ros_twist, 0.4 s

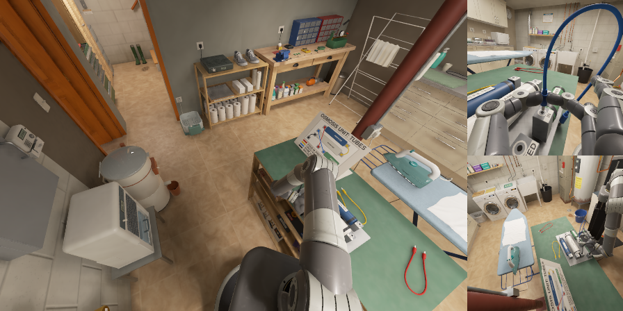R 465 -168 106, -36 -93 -5, -93 36 3, 5, tips 0 -16 157, 30 95 177, 0 12 159, -30 94 177. Base. Camera 13 182 995, 61 21 -76, 33 -95 0

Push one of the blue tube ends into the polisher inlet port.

twist: {linear: {x: 0.002, y: 0.001, z: -0.020}, angular: {x: 0.00, y: 0.00, z: 0.00}}
gripper: {position: 0.000}
thumb: {thumb_x: 0.000, thumb_y: 0.000, thumb_z: 0.000}
index: {index_x: 0.000, index_y: 0.000, index_z: 0.000}
middle: {middle_x: 0.000, middle_y: 0.000, middle_z: 0.000}
ring: {ring_x: 0.000, ring_y: 0.000, ring_z: 0.000}
cmd_vel: {linear: {x: 0.000, y: 0.000}, angular: {z: 0.000}}
